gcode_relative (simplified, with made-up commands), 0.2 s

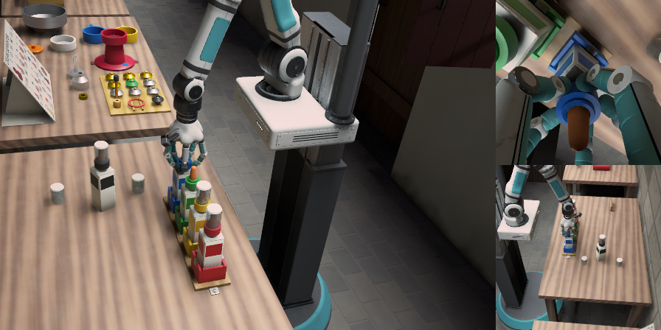R 373 85 177, 0 0 -100, -23 -97 0, 37, tips 0 -26 146, 19 -16 145, 23 14 145, -9 26 146, -27 -2 145. Base. Camera 737 1358 1093, -34 -75 -56, -94 34 11

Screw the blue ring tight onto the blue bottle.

G91 G1 X0.0 Y0.0 Z0.0 A0.0 B0.0 C0.0 S22.6
M100 (thumb) 0.0 -3.0 1.4
M100 (index) 1.2 -5.7 1.6
M100 (middle) 5.4 0.2 1.8
M100 (ring) 1.6 6.1 2.2
M100 (little) -5.5 5.1 2.2
